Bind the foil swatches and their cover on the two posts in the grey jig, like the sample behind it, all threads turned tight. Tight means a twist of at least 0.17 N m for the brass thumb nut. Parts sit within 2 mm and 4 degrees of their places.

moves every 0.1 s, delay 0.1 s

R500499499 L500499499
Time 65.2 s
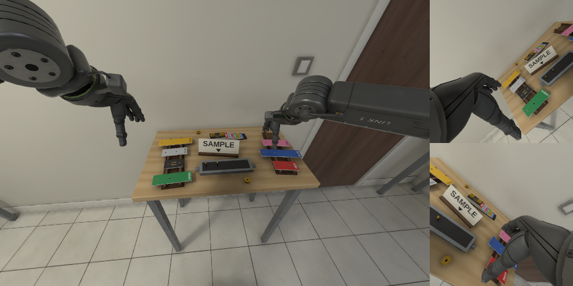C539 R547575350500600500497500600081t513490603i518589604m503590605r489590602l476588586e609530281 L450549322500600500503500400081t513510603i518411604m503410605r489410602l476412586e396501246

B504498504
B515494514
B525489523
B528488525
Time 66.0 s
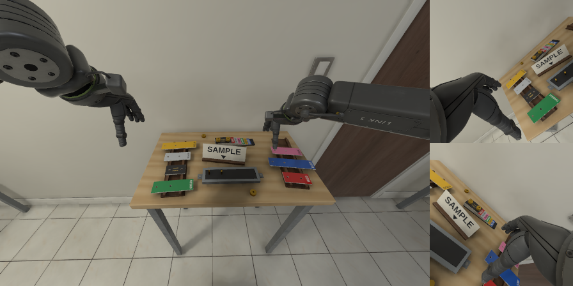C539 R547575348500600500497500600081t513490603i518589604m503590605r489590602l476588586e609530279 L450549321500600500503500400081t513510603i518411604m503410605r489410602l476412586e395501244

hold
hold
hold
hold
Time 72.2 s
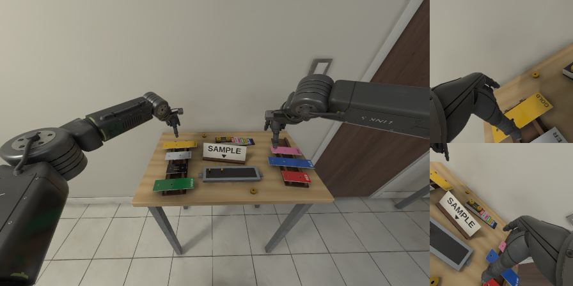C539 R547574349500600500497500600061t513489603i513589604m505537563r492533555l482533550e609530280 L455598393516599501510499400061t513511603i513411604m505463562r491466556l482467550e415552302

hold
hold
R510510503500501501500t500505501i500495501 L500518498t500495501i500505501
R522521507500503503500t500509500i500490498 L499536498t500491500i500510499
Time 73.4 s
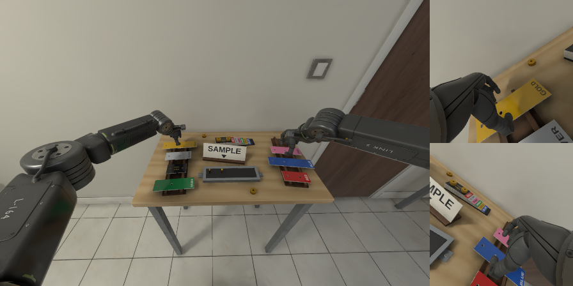C539 R570598358490600501505500600030t513510595i513568595m505537562r492534555l482533550e618544273 L455615393515599502509500400030t513490595i513432595m505463562r492466555l482467549e416561302

R538543512501504504500t500501500i500498498m500500501 Lt500499500i500502498m500500501r500500501l501500500
R529537509501504503500t500495498i499505497m500500502r500500501 Lt500506498i499495497m500500502l500500501
R518526505t500496499i500504499 Lt500505499i500496499
Ri500505499 Lt500504498i500495499
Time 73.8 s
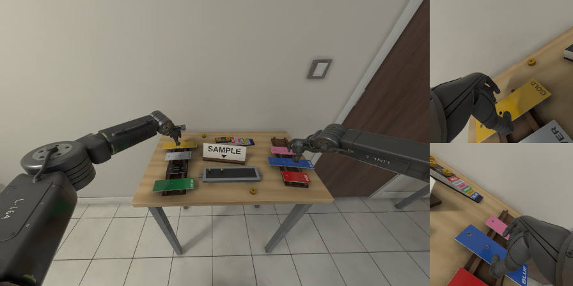C539 R582612362485599501509500600026t513513593i513566593m505537562r492533555l482532550e619550272 L455615393515599502509500400026t513487593i513434593m505463562r492466555l482467549e416561302

R503505500t500497499i500503500 Li500497500
hold
hold
hold
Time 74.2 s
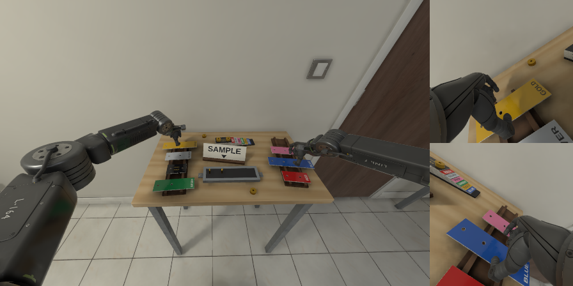C539 R585616363485599502511500599032t513509591i513570592m505537563r492534555l482532550e619551273 L455615393515599502509500400032t513491591i513430592m505463562r492466555l482467550e416561302

hold
hold
R498498498 L499499497
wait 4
R499507499
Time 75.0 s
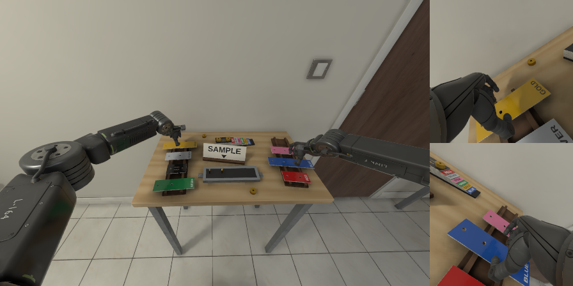C539 R584615363485599502511500599032t513509591i513570592m505537563r492534555l482532550e619551273 L455615393515599502509500400032t513491591i513430592m505463562r492466555l482467550e415561302

R499515499
R499521498500499501500
R499521498
R499514498
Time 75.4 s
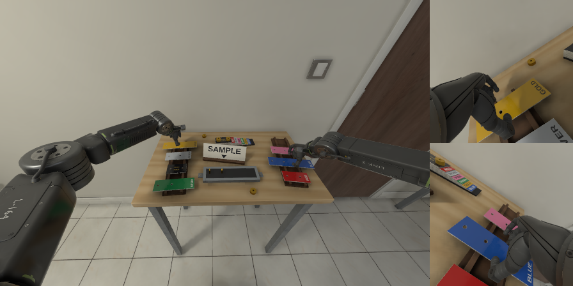C539 R584619363485599501511500599032t513509591i513570592m505537563r492534555l482532550e619552273 L455615393515599502509500400032t513491591i513430592m505463562r492466555l482467550e415561302

hold
R500502499
hold
hold
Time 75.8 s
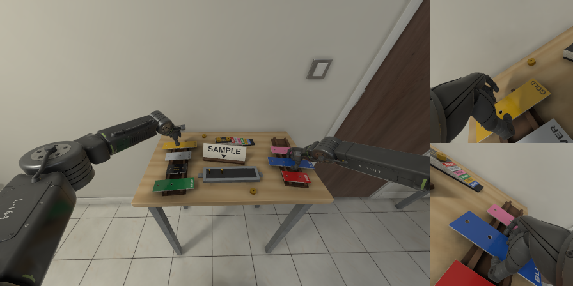C539 R584623363484599501510500600032t513509591i513570592m505537563r492534555l482532550e619553274 L455615393515599502509500400032t513491591i513430592m505463562r492466555l482467550e415561302

hold
R499499499t500504499i500495499
hold
Rt500504499
Rt500500501i500499500m500500499
Rt500502501i501497500m500500497r500500498l501501498
Rt500502500
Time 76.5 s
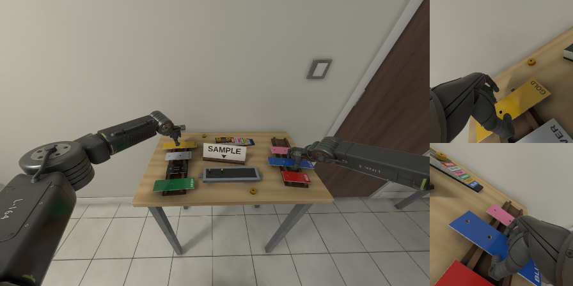C539 R584623363484599501510500600029t513511591i513568592m505537562r492534555l482532550e619553274 L455615393515599502509500400032t513491591i513430592m505463562r492466555l482467550e415561302

Rt500505499i501495499m500500497r500500497
Rm500500497l500500498
Rt500506499r500500498
Rm500500497r500500498l500500498
Rr500500498l500500498
hold
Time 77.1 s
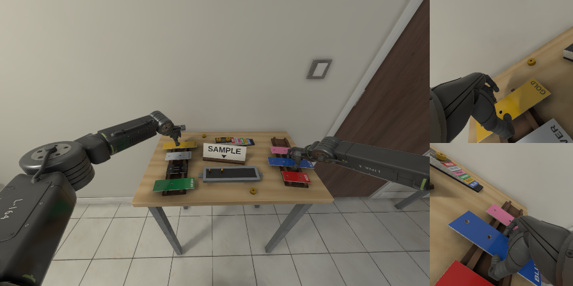C539 R584623363484599501510500600028t513511591i513568592m505537556r492534551l482533545e619553274 L455615393515599502509500400032t513491591i513430592m505463562r492466555l482467550e415561302

Rt500505499m500501498r500501498l500501499
Rl501499500
hold
Rt500504499l501499500
Rl501499501
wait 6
R499496499
R498491499
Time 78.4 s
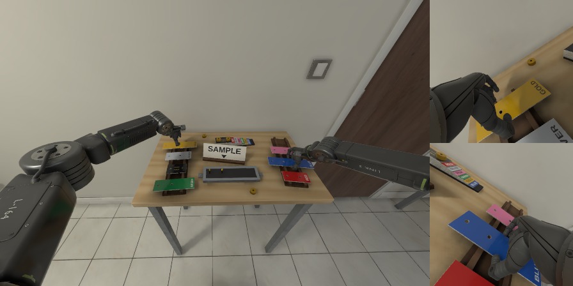C539 R584622363484599501510500600029t513511591i513568592m505538554r492535549l483532546e619553274 L455615393515599502509500400032t513491591i513430592m505463562r492466555l482467550e415561302

R489482497
R478473495e498489502
R464466492500499500500e496485505
R453462490500498500500
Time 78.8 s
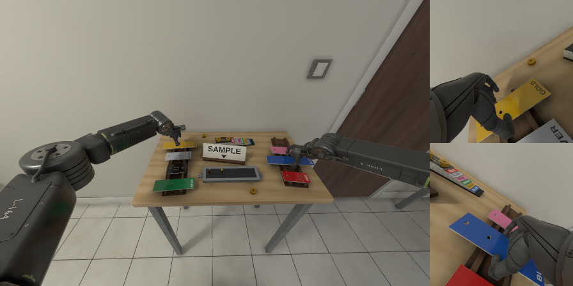C539 R579616362484599501510500600029t513512591i513568592m505538554r492535549l483532546e619551274 L455615393515599502509500400032t513491591i513430592m505463562r492466555l482467550e415561302

R445463489500497500500
R439466487500496500500
R435472487500496500500
R433479486500496500500
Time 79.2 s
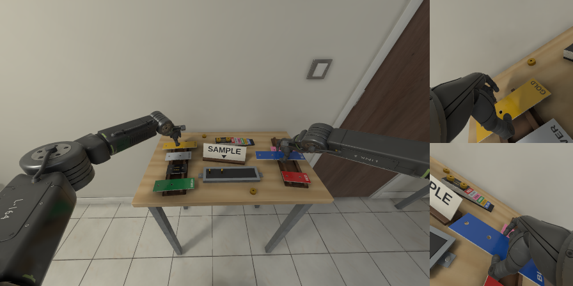C539 R562606358484599501506500600029t513512591i513568592m505538554r492535549l483532546e616547278 L455615393515599501509500400032t513491591i513430592m505463562r492466555l482467550e415561302

R431485486500496500500e474485530
R430489485500496500500
R430491485500496500500
R430491485500496500500
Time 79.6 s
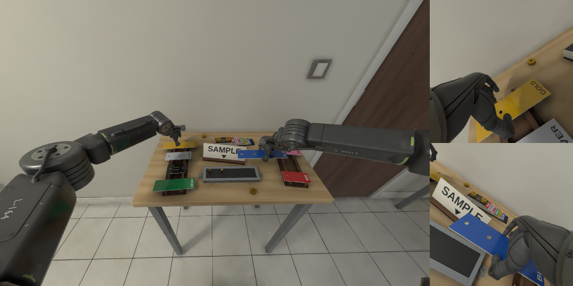C539 R541602354484599500503500600029t513512591i513568592m505538554r492535549l483532546e608542287 L455615393515599501509500400032t513491591i513430592m505463562r492466555l482467550e415561302

R432492486500496500500
R436493487500496500500
R444497488500497501500
R455499490
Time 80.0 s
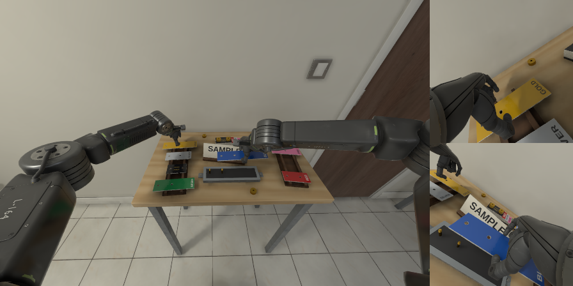C539 R521600350485599500499500600029t513512591i513568592m505538554r492535549l483532546e596540296 L455615393515599502509500400032t513491591i513430592m505463562r492466555l482467550e416561302

R470501493500498501500e478497514
hold
hold
hold
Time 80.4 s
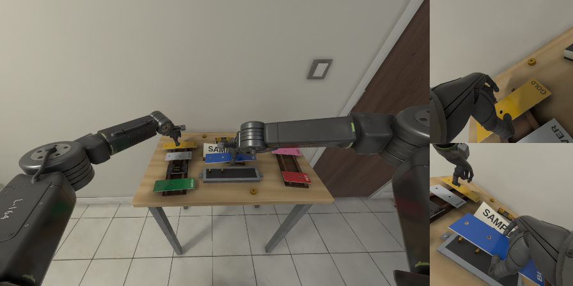C539 R514600349484599499497500600029t513512591i513568592m505538554r492535549l483532546e591539299 L455616393515599502509500400032t513491591i513430592m505463562r492466555l482467550e416561302

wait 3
R501499499
hold
R502500499
hold
hold
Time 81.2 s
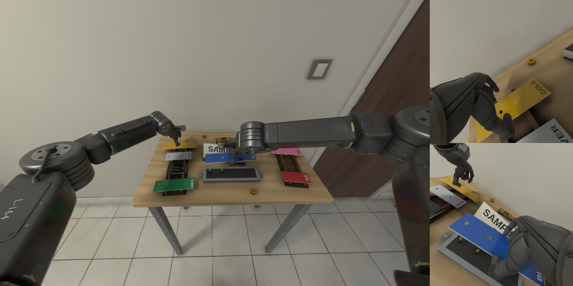C539 R514600349484599499497500600029t513512591i513568592m505538554r492535549l483532546e591539299 L455616393515599502509500400032t513491591i513430592m505463562r492466555l482467550e416561302

R500499499
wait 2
R500515498501500502500
R501530497501500505500
R501540496501500507500
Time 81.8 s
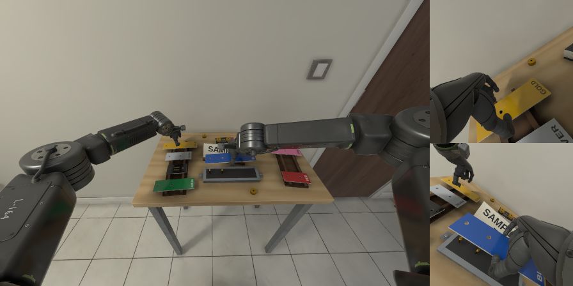C539 R514602349483599500497500600029t513512591i513568592m505538554r492535549l483532546e591539299 L455616393515599502509500400032t513491591i513430592m505463562r492466555l482467550e416561302

R502538497500500507500
R501527497
hold
hold
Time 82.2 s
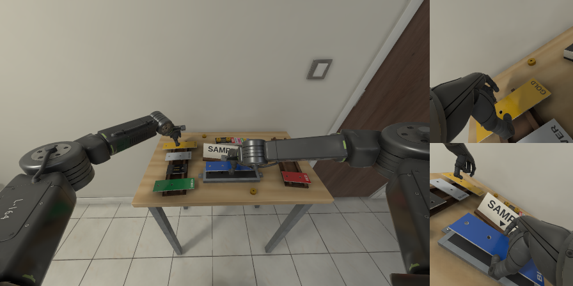C539 R514613348477597500497500600029t513512591i513568592m505538554r492535549l483532546e593547300 L455616393515599501509500400032t513491591i513430592m505463562r492466555l482467550e415561302

hold
hold
hold
R500501499 L500500499
R500503499 L500502499500499500500
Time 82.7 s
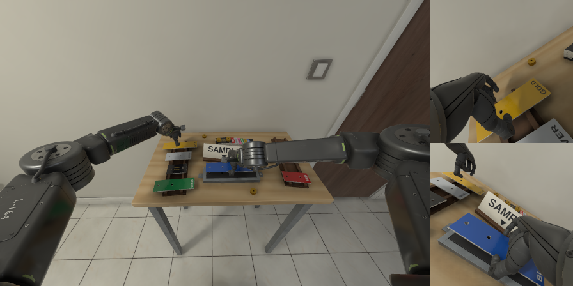C539 R514614348476597500497500600029t513512591i513568592m505538554r492535549l483532546e593549300 L455616393515599502509500400032t513491591i513430592m505463562r492466555l482467550e416561302

R500504499 L500504499
R500505499 L501506499
R500505500 L501506499
R500504500 L501506498
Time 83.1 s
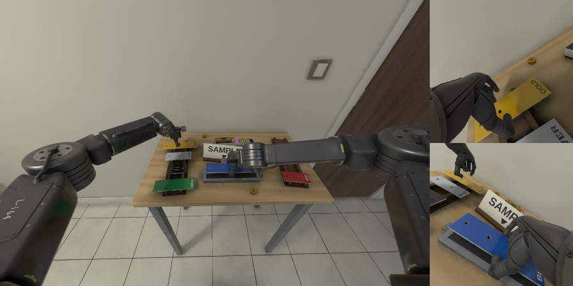C539 R514616348476597500497500600029t513512591i513568592m505538554r492535549l483532546e593550300 L455617393515599501510500401032t513491591i513430592m505463562r492466555l482467550e416562302

R500503500 L500506498
R499502499 L500506498
R499502498 L500506499
R500502497 L501506499
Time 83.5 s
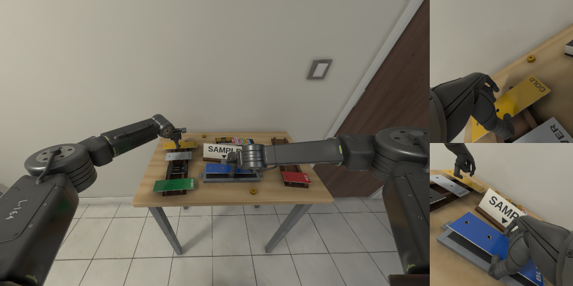C539 R514617348476597500497500600029t513512591i513568592m505538554r492535549l483532546e593550300 L455619393515599502510500401032t513491591i513430592m505463562r492466555l482467550e416563302

L501506499
R501501498 L501506498
R501502499 L501506498
R500504500 L500506498
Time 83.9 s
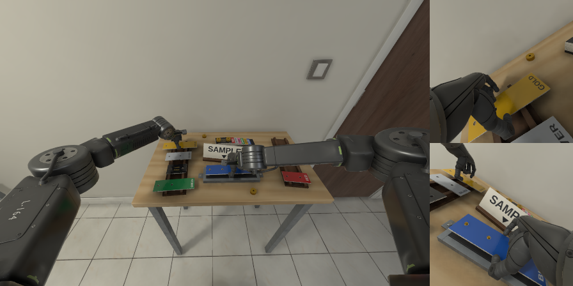C539 R514617348476597500497500600029t513512591i513568592m505538554r492535549l483532546e593551300 L455622393515599502510500401032t513491591i513430592m505463562r492466555l482467550e417564302

R500506500 L500505499
R500507499
R500507499
R500507499 L500500498
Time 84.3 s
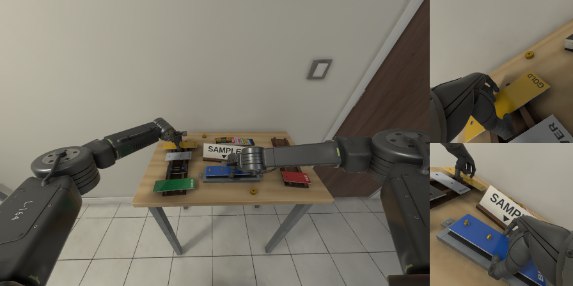C539 R514619348476597500497500600029t513512591i513568592m505538554r492535549l483532546e593552300 L455623393515599502510500401032t513491591i513430592m505463562r492466555l482467550e417565302

R500507499
R500507499
R500507499
R500507499
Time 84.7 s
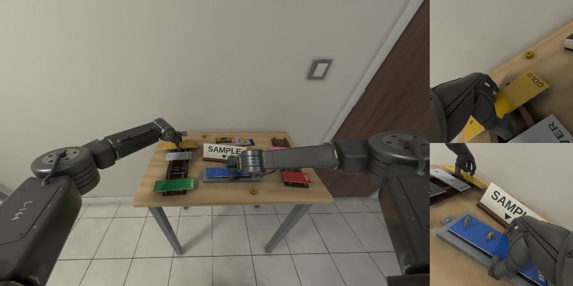C539 R514622348476597500497500600029t513512591i513568592m505538554r492535549l483532546e592553301 L455623393515599502510500401032t513491591i513430592m505463562r492466555l482467550e417565302

R500505499
hold
hold
hold
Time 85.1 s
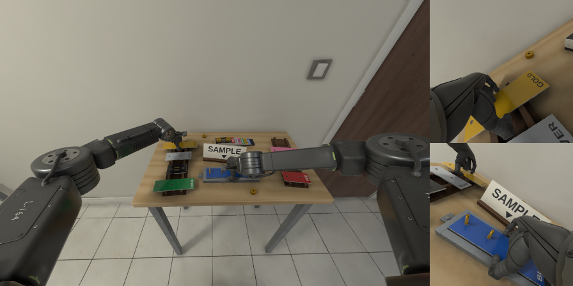C539 R514623348476597500497500600029t513512591i513568592m505538554r492535549l483532546e592554301 L455623393515599502510500401032t513491591i513430592m505463562r492466555l482467550e417565302

hold
R500500499t500502500i500497500 Lt500495499i500505499
Rt499500500i500499500
Rt500499500i500501500
Rt499498500i500502500 Lt500500501i500501500m500500499
Rt500497501i500503501 Lt500498501i500503500m500500497r500500498l501500498
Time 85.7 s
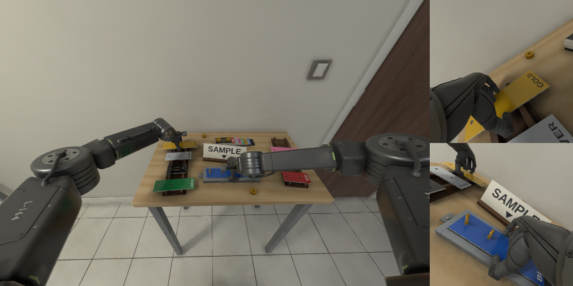C539 R514623348476597500497500600029t513511591i513568592m505538554r492535549l483532546e592554301 L455623393515599502510500401028t513489591i513432591m505463562r492466555l482467550e417565302

hold
Lt500495499i501506499m500500497r500500497
Lm500500497l500500498
Lr500500498
Rt500498501 Lm500500497r500500498l500500498
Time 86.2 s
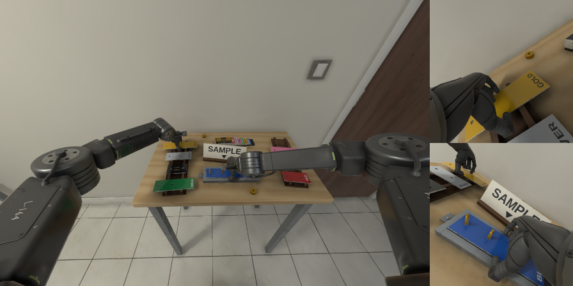C539 R514623348476597500497500600032t513509592i513571593m505538554r492535549l483532546e592554301 L455623393515599502510500401028t513489591i513432592m505463558r492466552l482467547e417565302

Lr500500498l501499498
hold
Rt500498500 Lm500499498r500499498l500499498
hold
Rt500498500
Li500505499l501501500
hold
hold
Li501505499l501501501
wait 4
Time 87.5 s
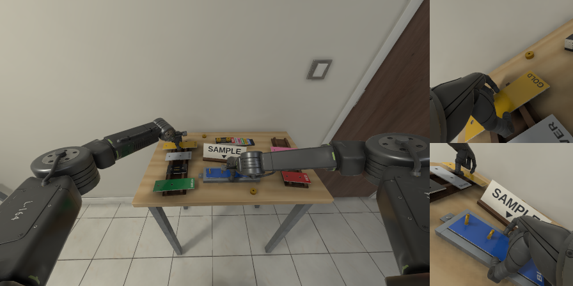C539 R514623348476597500497500600034t513508592i513571593m505538554r492535549l483532546e592554301 L455623393515599502510500401029t513489591i513432592m505462554r492466549l483467545e417565302

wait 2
R500496499 L500496499
R501490499 L501491499
R507478502t500500501 L505478496e498486500
R515467506m500499504r500500502l500500502e511477491 L510464491
R527459511500501500500t500501500m500499506r500500503 L519452483500501500500
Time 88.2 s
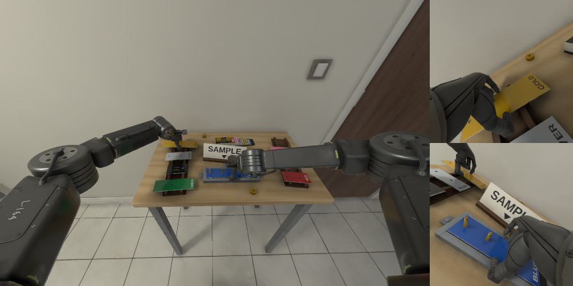C539 R515620349476597500497500600034t513507592i513571593m505538554r492535549l483532546e593553300 L456620392515599502510500401029t513489591i513432592m505462554r492466549l483467545e417564302

R538457516500502499500m500499506r500500503 L528447476
R548465521500503499500i499500499m500500504r499500503l500500501 L539454468500502499500
R556477525500503498500l500500501 L548465462
R561488528500503498500m500500502 L554479457500502500500e504484501
